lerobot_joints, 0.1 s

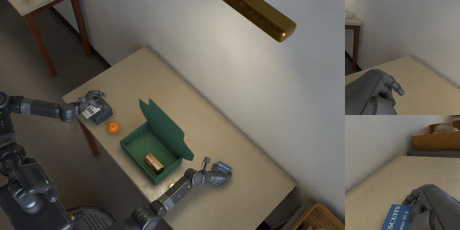R joints 64 7 -17 32 -22 -42 111, 810 -300 17, 73 23 -65, 31 -95 0, 51, tips 16 0 125, 15 88 125, 6 44 74, -10 40 66, -21 39 60. L joints 102 78 -105 125 25 -61 149, 537 343 171, 71 -40 -58, -49 -87 0, 31, tips 15 -15 124, 15 -78 125, 7 -44 74, -10 -40 66, -21 -39 60. Torso joints 246. Base. Camera 169 -503 1568, 36 35 -86, 75 -65 6
{"right_j1.pos": 63.9, "right_j2.pos": 7.1, "right_j3.pos": -16.5, "right_j4.pos": 32.1, "right_j5.pos": -21.6, "right_j6.pos": -41.6, "right_j7.pos": 110.8, "right_grip.pos": 53, "right_thumb_x.pos": 15.6, "right_thumb_y.pos": 0.0, "right_thumb_z.pos": 124.5, "right_index_x.pos": 15.1, "right_index_y.pos": 88.5, "right_index_z.pos": 125.4, "right_middle_x.pos": 6.2, "right_middle_y.pos": 43.6, "right_middle_z.pos": 74.2, "right_ring_x.pos": -10.2, "right_ring_y.pos": 40.1, "right_ring_z.pos": 66.3, "right_little_x.pos": -21.4, "right_little_y.pos": 39.0, "right_little_z.pos": 59.5, "left_j1.pos": 102.2, "left_j2.pos": 78.3, "left_j3.pos": -104.5, "left_j4.pos": 125.5, "left_j5.pos": 24.6, "left_j6.pos": -60.6, "left_j7.pos": 148.9, "left_grip.pos": 32, "left_thumb_x.pos": 15.1, "left_thumb_y.pos": -15.1, "left_thumb_z.pos": 124.3, "left_index_x.pos": 15.4, "left_index_y.pos": -78.2, "left_index_z.pos": 125.2, "left_middle_x.pos": 6.6, "left_middle_y.pos": -43.6, "left_middle_z.pos": 74.2, "left_ring_x.pos": -10.1, "left_ring_y.pos": -40.1, "left_ring_z.pos": 66.1, "left_little_x.pos": -21.4, "left_little_y.pos": -38.9, "left_little_z.pos": 59.9, "t1.pos": 246.3, "forward.pos": 0.0, "left.pos": 0.0, "turn_left.pos": 0.0}

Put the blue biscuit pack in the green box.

{"right_j1.pos": 64.0, "right_j2.pos": 7.0, "right_j3.pos": -16.5, "right_j4.pos": 32.0, "right_j5.pos": -21.6, "right_j6.pos": -41.6, "right_j7.pos": 110.9, "right_grip.pos": 51, "right_thumb_x.pos": 14.6, "right_thumb_y.pos": 1.0, "right_thumb_z.pos": 124.5, "right_index_x.pos": 15.0, "right_index_y.pos": 85.5, "right_index_z.pos": 125.4, "right_middle_x.pos": 6.3, "right_middle_y.pos": 43.5, "right_middle_z.pos": 74.7, "right_ring_x.pos": -10.4, "right_ring_y.pos": 40.2, "right_ring_z.pos": 66.4, "right_little_x.pos": -21.1, "right_little_y.pos": 39.0, "right_little_z.pos": 59.3, "left_j1.pos": 102.2, "left_j2.pos": 78.4, "left_j3.pos": -104.5, "left_j4.pos": 125.5, "left_j5.pos": 24.6, "left_j6.pos": -60.6, "left_j7.pos": 148.9, "left_grip.pos": 32, "left_thumb_x.pos": 15.1, "left_thumb_y.pos": -14.7, "left_thumb_z.pos": 124.3, "left_index_x.pos": 15.3, "left_index_y.pos": -78.9, "left_index_z.pos": 125.3, "left_middle_x.pos": 6.6, "left_middle_y.pos": -43.6, "left_middle_z.pos": 74.2, "left_ring_x.pos": -10.2, "left_ring_y.pos": -40.5, "left_ring_z.pos": 65.7, "left_little_x.pos": -21.2, "left_little_y.pos": -38.7, "left_little_z.pos": 59.3, "t1.pos": 246.3, "forward.pos": 0.0, "left.pos": 0.0, "turn_left.pos": 0.0}
